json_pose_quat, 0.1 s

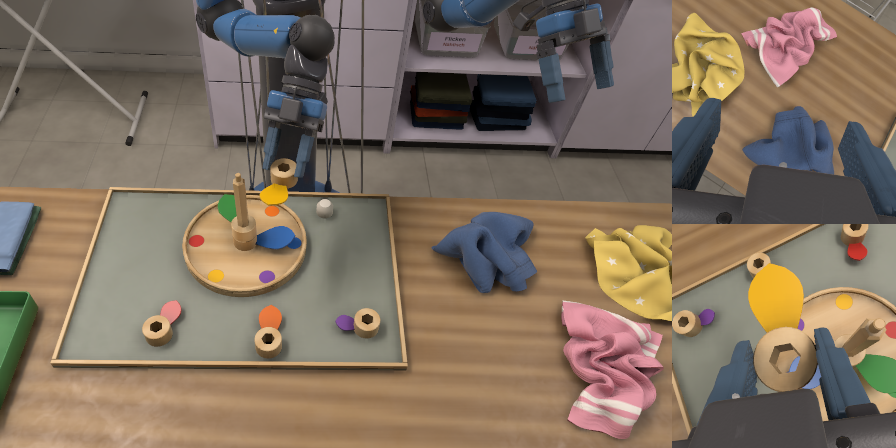R 458 -245 243, 51 -45 -73, -66 -75 0, 47. L 613 220 395, 68 0 -73, 0 -100 0, 94. Base. Camera 1117 -499 927, -56 31 -76, 43 90 6
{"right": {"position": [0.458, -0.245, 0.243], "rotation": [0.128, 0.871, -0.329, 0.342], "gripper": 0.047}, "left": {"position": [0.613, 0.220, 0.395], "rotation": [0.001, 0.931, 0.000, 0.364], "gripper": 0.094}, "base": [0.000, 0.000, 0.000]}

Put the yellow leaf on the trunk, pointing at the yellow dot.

{"right": {"position": [0.439, -0.283, 0.256], "rotation": [0.152, 0.845, -0.389, 0.334], "gripper": 0.037}, "left": {"rotation": [0.000, 0.931, 0.000, 0.364]}}
